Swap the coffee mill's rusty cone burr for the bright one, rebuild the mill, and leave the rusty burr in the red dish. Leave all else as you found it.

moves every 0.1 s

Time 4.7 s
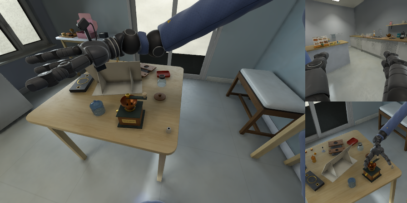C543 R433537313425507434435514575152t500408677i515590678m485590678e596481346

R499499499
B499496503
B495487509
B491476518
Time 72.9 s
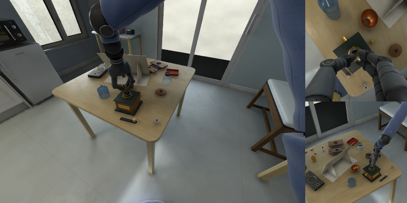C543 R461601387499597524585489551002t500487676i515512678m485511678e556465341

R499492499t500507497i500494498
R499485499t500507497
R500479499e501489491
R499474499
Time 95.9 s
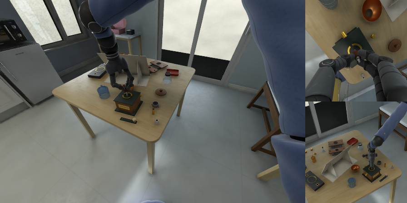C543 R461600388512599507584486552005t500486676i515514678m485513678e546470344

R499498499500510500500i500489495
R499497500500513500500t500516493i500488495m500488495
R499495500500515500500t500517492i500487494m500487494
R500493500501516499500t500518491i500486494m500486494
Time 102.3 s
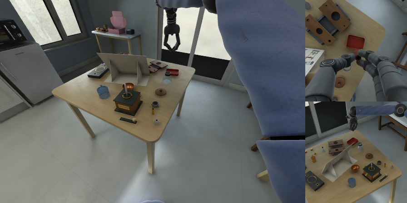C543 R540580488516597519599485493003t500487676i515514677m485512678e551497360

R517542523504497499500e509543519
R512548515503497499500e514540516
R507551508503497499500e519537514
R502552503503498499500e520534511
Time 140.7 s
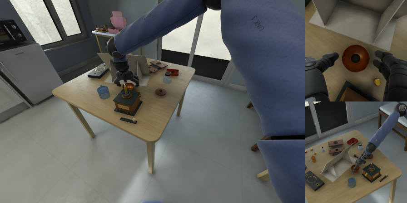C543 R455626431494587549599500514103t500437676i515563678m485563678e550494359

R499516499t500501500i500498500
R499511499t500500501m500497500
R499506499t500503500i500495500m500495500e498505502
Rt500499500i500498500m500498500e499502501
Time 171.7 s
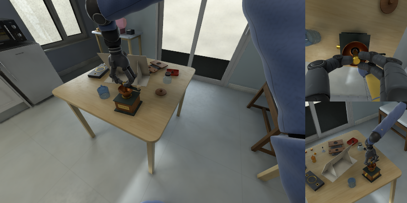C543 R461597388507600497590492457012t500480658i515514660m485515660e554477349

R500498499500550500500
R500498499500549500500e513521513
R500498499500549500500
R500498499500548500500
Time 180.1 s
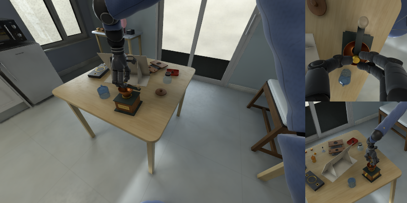C543 R461596389500600500467500406012t500481658i515516660m485513660e559473347

R502500498500551500500
R501500498500550500500e507518512
R500500498500549500500
R500500498500549500500e505517511
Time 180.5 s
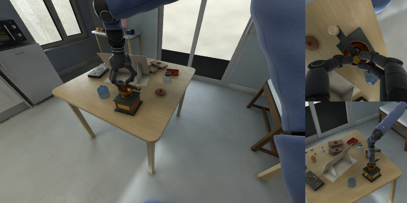C543 R461596389499600500416499446012t500481658i515516660m485514660e563480352

R500500498500548500500
R499500497500548500500e504516510
R499500497500549500500
R498500497500549500500e501515509
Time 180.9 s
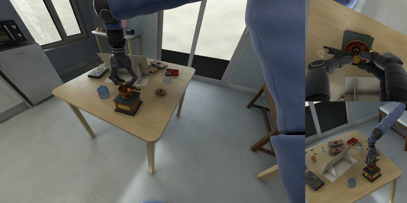C543 R462596388499600500401499517011t500481658i515517660m485514660e565487356

R498500498500549500500
R497500498500548500500
R497500498500548500500t500507497m500495498e498514507
R497500498500539500500t500503499i500496498m500498499e496503501
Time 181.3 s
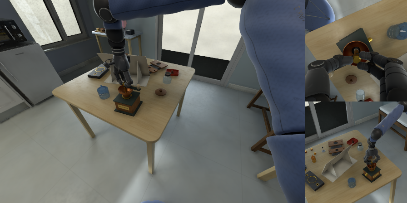C543 R462597388499600501438499579011t500481658i515517660m485513659e566493359

R497500498500527500500t500499500i500501500m500501500e495493496
R497500499500515500500t500498500i500502500m500502500
R498500499t500497500i500504500m500503500e497497499
Rt500496500i500505500m500504500
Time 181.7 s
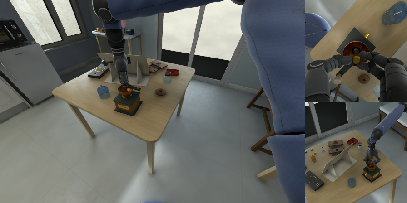C543 R461596388500600501470499595015t500479658i515518660m485515660e566490358

Rt500493500i500507500m500509500
Ri500505500
Rt500498500
R499498499500496500500
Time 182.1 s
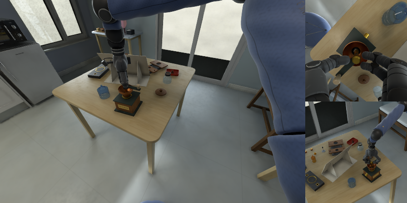C543 R461597388500600501470499595028t500473658i515524660m485523660e565490357

R499498499500479500500
R499498499500462500500e497490495
R500498498500453499500
R500498499500451499500
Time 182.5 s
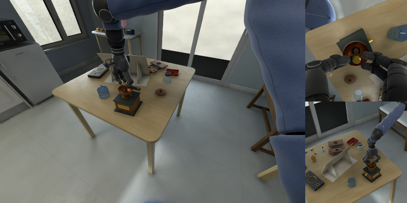C543 R461596388500600500429499570028t500474658i515525660m485524660e564486355

R500499500500452500500e496488492
R499498500500452500500
R500498499500451500500e495486491
R499499500500451500500
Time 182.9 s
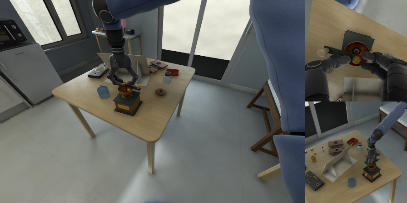C543 R461596388500600500401500514028t500474658i515525660m485524660e562479351

R499499500500451500500e494486491
R499499500500451500500
R499499499501450500500e492485489
R499499499501450500500
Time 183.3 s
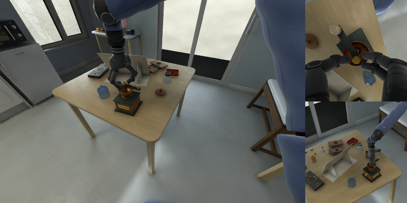C543 R461596388500600500424500435028t500474658i515525660m485524660e559472346

R499498499500450500500e490485488
R498498500500450500500
R498499499500450500500e487485488
R499499499500450500500
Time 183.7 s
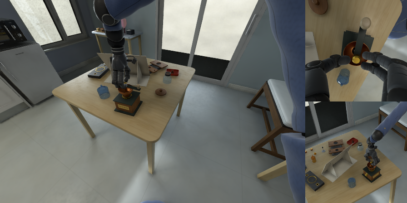C543 R461596389500600499490499401028t500474658i515525660m485524660e554465340

R499499499500449500500e486485486
R499499499500448500500
R498498499501447500500
R498499498500447501500e484486484
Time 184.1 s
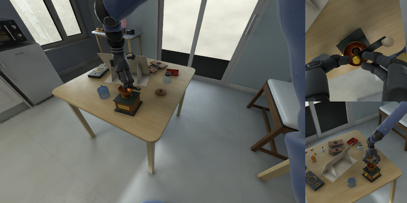C543 R461596388501600500564499423028t500474658i515525660m485524660e548458334

R499499498500447500500
R500498498500447500500
R499499498500447500500
R499499499500447501500e482489483
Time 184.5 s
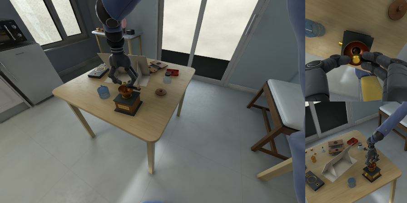C543 R461596388501600500600499492028t500474658i515525660m485524660e540452326

R499499498500448501500
R500498498500447500500
R500498498501447500500
R500499499500448501500e479493484
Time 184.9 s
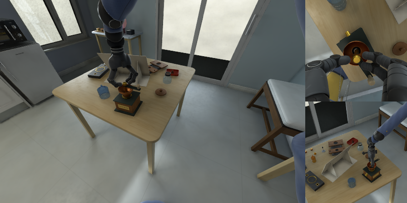C543 R461596388501600500575499566028t500474658i515525660m485524660e532447317

R500499499500450500500
R500499499500454500500t500507500i500494499m500496500e484497490
R499498499500466500500e497501500
R500499500500478500500m500496500e505503506
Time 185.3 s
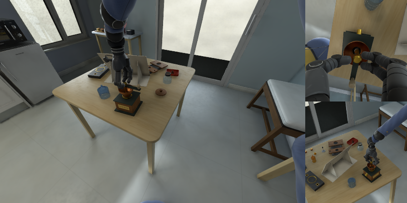C543 R461596388500600500518500598021t500478658i515521660m485522660e526445312

R500500500500490500500t500503500i500495500m500496500
R500499499500497500500t500502500i500495500m500496500
Rt500497500m500496500
Ri500501500m500496500
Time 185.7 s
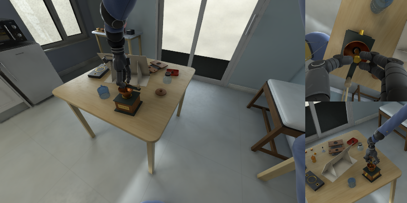C543 R461596388500600500509500600015t500480659i515517661m485517660e526445312

R499500499500506500500i500500499m500496500
R499500499500525500500m500496500
R498499499500543500500t500501500m500501500
R499499499500552500500t500505499i500497499m500498499
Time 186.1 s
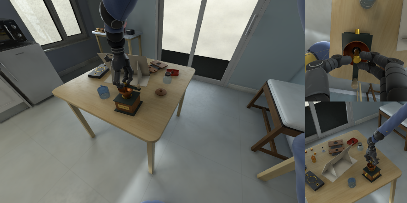C543 R461596388500600500533500594017t500477658i515517660m485515660e531446316

R499499499500553500500t500508497i500495498m500495497
R499498499501553500500t500509496i500493497m500493497e517512520
R498499500500553499500i500493497
R498499500500553500500t500508496i500492496m500494497
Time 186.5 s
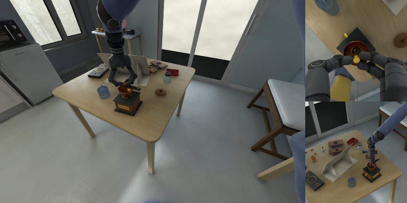C543 R461596388501600500595500532012t500481658i515517660m485514659e540451325

R499499500500553500500e517515520
R499499500500553500500i500492496
R499499500500553500500
R500499501500553500500e514518519
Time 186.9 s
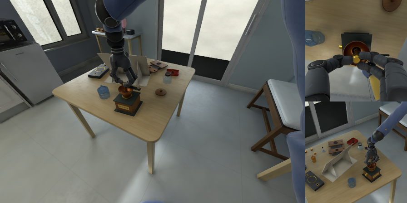C543 R461596388500600500593500463012t500481658i515517660m485514660e548458333

R500499500500552500500
R500499500500551500500
R500499500500551500500e512518517
R501499500500551500500
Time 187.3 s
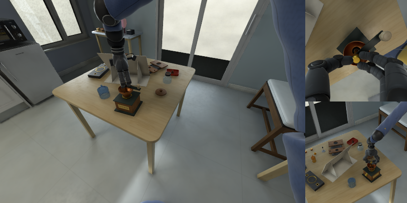C543 R461596388500600500540500408012t500481658i515516660m485514660e554465340

R501500500499550500500
R501500499499551500500e510519515
R501499499500551500500
R501499498500550500500
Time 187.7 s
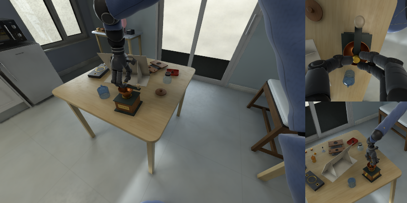C543 R461596389500600500456499410012t500481658i515517660m485514660e559472346

R501500498500550500500e508518513
R501500498500550500500
R500500498500549500500
R500500498500549500500e504517511
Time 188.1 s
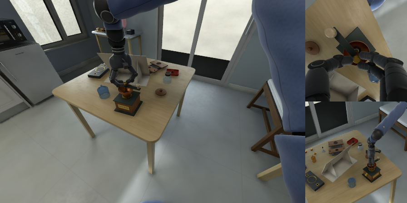C543 R462596388499600500410499456012t500481658i515517660m485514660e563480351

R500500497500549500500
R499500497500548500500e503515510
R499499497499548500500
R499499497499548500500
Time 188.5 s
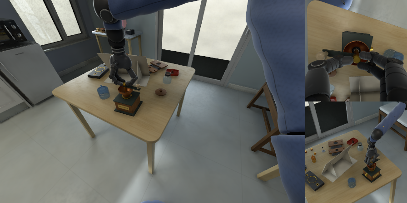C543 R462596388499600500407499536012t500481658i515517660m485514660e565486355

R498500498500549500500e500515508
R498500498500549500500
R498499498500544500500t500504498i500494497m500496498e498509505
R498499498499532500500t500501500i500499500m500499500e496498499
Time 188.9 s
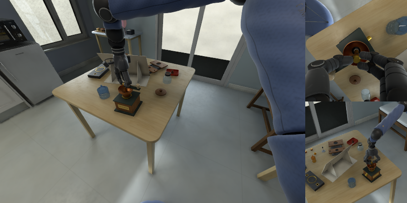C543 R461596388499600501453499589012t500481658i515517660m485514660e566491358

R498500498500519500500t500499500i500501500m500501500e495492496
R498499498500508500500t500498500i500503500m500503500
Rt500496500i500505500m500504500
Rt500493500i500507500m500509500
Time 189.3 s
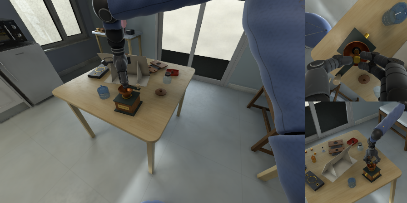C543 R461596388499600500470500595016t500479658i515519660m485516660e565489357

Rm500509500
R499499499500495500500t500497500m500506500
R500499499500477500500
R500499499501460499500t500500501e496488493
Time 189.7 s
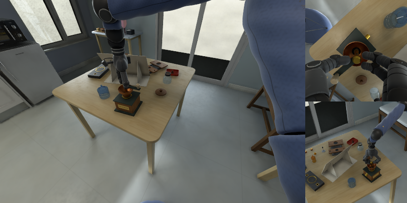C543 R461597388499600500456500590028t500474658i515524660m485524660e565488356

R499499499501452500500
R499498499500451500500e495486492
R500498500500451500500
R500499500500450500500e494486491
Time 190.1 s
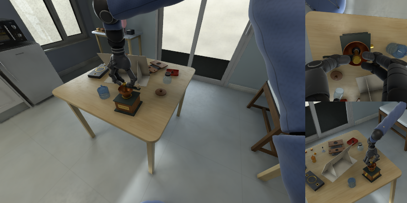C543 R461596388499600500411499546028t500474659i515524660m485524660e563481352

R500499500500450500500
R499498500501451500500e492486490
R499499499501451500500
R499499499500451500500e490486490
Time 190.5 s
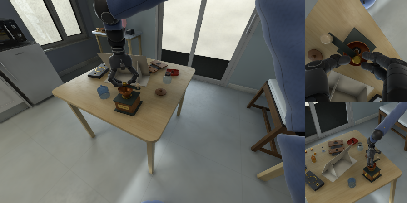C543 R462596388499600500407499464028t500474659i515525660m485524660e560474347

R499499500500451500500
R499499500500450500500e488485488
R499499499501449500500
R499498498501448500500
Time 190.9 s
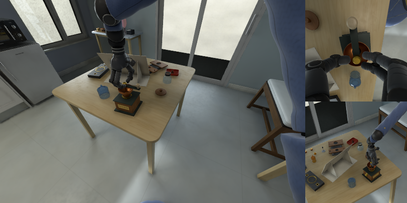C543 R461596388500600499457499410028t500474659i515525660m485524660e556466342

R499499499500448500500e485485487
R499499500500449500500
R498499499501449500500
R498498499501448500500e484486484
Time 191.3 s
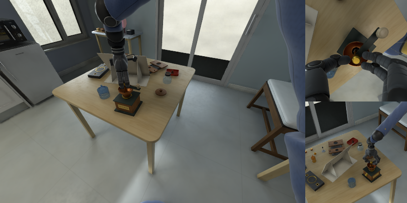C543 R461597388500600500534500406028t500474659i515525660m485524660e550460335

R499498498500449500500
R499498498500448500500e482486484
R499499499500446500500
R499499498500446500500
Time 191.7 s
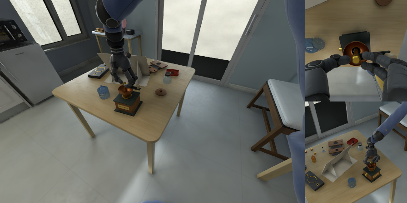C543 R461596388501600500586499449028t500474659i515525660m485524660e542453327

R499499498500446500500e481489482
R500499498500446500500
R500499498500447501500t500502500i500498500m500498500
R499498499500457501500t500506500i500495500m500495500
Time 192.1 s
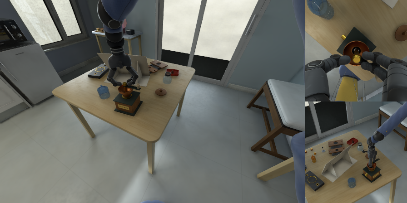C543 R461596388501600500593499538028t500474659i515524660m485524660e534448319

R499499499501471500500i500495500e497500500
R499499500501485500500i500495500m500495500
R500499500t500503500i500494500m500495500
Ri500495500m500495500
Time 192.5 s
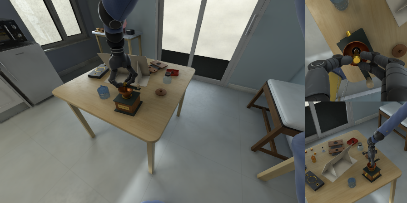C543 R461597388500600501579499562018t500479659i515519660m485519660e533448318

R500498498500500500500t500498500i500494500m500495500
Ri500500499m500495500
R499499499500501500500i500500499m500495500
R498500499500515500500t500501500i500498499m500499500e518513521
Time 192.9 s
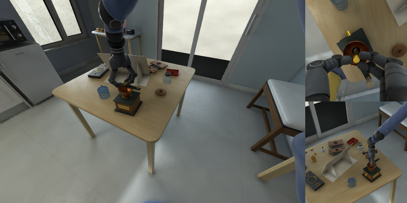C543 R461596388500600500579500562015t500478659i515517661m485514660e533447318

R498500499500534500500t500505498i500495498m500498498e541529543
R499500500500546500500t500508497i500492497m500495497e542535546
R499500500500550500500t500508496i500492496m500493496
R498499499500550499500i500494497m500494497
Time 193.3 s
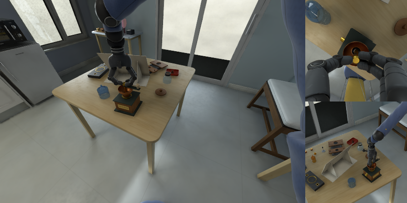C543 R461596388500600500599500515012t500480658i515515660m485514660e548458333

R498499499500551499500i500493497m500493497
R498500499500551500500t500507497
R499500499500551500500e512519517
R499500500500551500500
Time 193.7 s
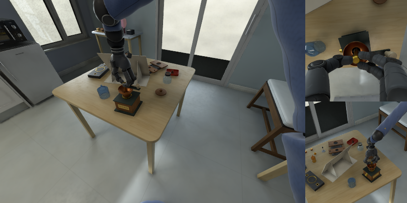C543 R461596388500600500576500435012t500480658i515515660m485514660e554466341

R499500500500551500500e510519516
R499500500500551500500
R500500500500551500500
R499500499500542500500t500503498i500497498m500496498e508516512
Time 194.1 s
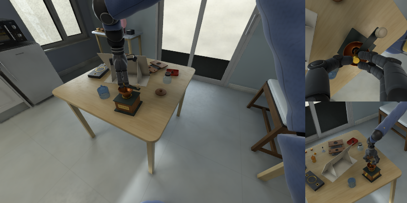C543 R461596388500600500510500401012t500481658i515514661m485516661e559473347

R499500499500530500500t500500501i500501500m500499500
R498500499500517500500t500498500i500504500m500500499
Rt500496501i500506501m500501499
R499500499500501500500t500495500i500506500m500503499
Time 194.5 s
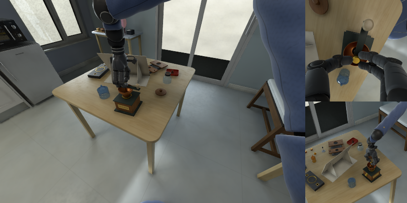C543 R461596388500600500481500402015t500479658i515515660m485517661e560476349

R499500499t500491501i500512500m500510499
Rt500494501i500509500m500508500
Rt500497501i500506500m500506500
Rm500502500
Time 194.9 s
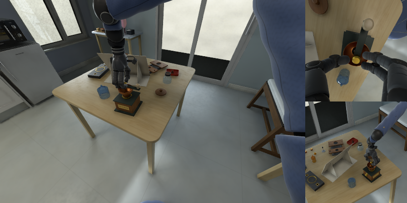C543 R461596388500600500481500402031t500472659i515525661m485525661e560476349

R499499499500502500500t500501500
R499499499500507500500
R500500500500508500500
R500502499500505500500
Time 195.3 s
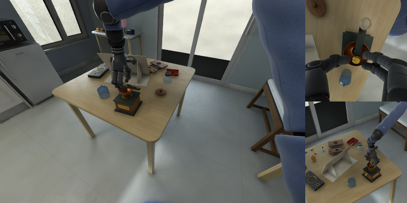C543 R461596388500600500474499403030t500473659i515526660m485526660e561477350

R499502499t500505500i500495500m500495500
hold
Rt500505500i500495500m500495500
Rt500503500i500494500m500494500
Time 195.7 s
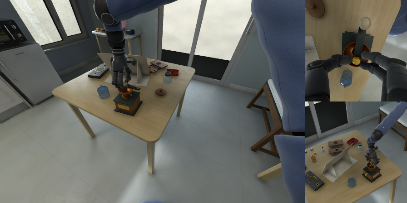C543 R461597388500600499472499404021t500477659i515521660m485521660e561478350

Rt500503500i500495500m500495500
Ri500498500m500495500
Rt500498500i500500499m500494500
Rt500500499i500498498m500499499
Rt500506497i500493497m500495497
